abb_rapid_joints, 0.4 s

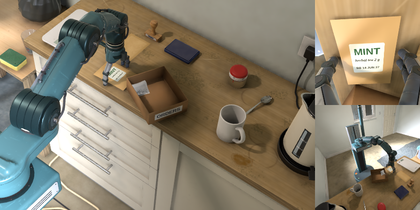R joints -6 -8 68 55 0 57 11, 630 122 863, 0 0 -100, 100 5 0, 96, tips 0 -56 122, 10 55 123, -10 55 123. Torso joints 713. Camera -266 -641 2067, 55 36 -76, 59 -80 5
MoveAbsJ [-5.7,-8.2,68.3,54.6,0.3,56.7,10.9], vmax, fine, tool0;
g_MoveTo 96.1;
Set_thumb [0.0,-55.6,122.4];
Set_index [9.7,54.8,123.0];
Set_middle [-9.7,55.0,123.0];
Set_torso [712.5];

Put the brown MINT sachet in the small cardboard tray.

MoveAbsJ [-5.6,-8.2,68.3,54.5,0.2,56.6,10.9], vmax, fine, tool0;
g_MoveTo 70.2;
Set_thumb [0.0,-43.4,122.4];
Set_index [9.7,40.2,123.1];
Set_middle [-9.7,40.4,123.1];
